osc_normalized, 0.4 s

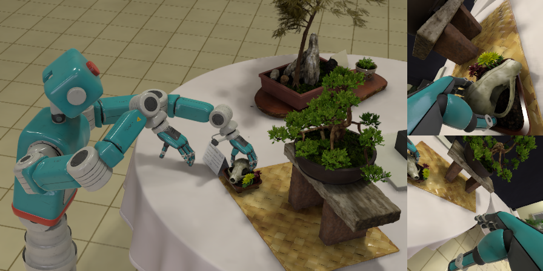R 411 -57 242, 0 0 -100, 100 0 0, 63, tips 10 -8 81, 14 69 82, 3 70 83, -8 70 80, -19 69 68. L 535 235 49, 2 -8 -100, -98 19 -3, 47, tips 10 -3 82, 14 -60 83, 2 -60 83, -8 -57 80, -19 -57 72. Camera 771 -1427 1179, -18 83 -52, 97 23 3

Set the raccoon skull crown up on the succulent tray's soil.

[0.000, 0.000, 0.000, 0.000, 0.000, 0.000, -1.00, 0.000, 0.000, 0.000, 0.000, 0.000, 0.000, 0.000, 0.000, 0.000, 0.000, 0.000, 0.000, 0.000, 0.000, 0.000, -0.013, -0.010, -0.002, 0.000, 0.000, 0.000, -0.02, 0.000, 0.000, 0.000, 0.000, 0.000, 0.000, 0.000, 0.000, 0.000, 0.000, 0.000, 0.000, 0.000, 0.000, 0.000]
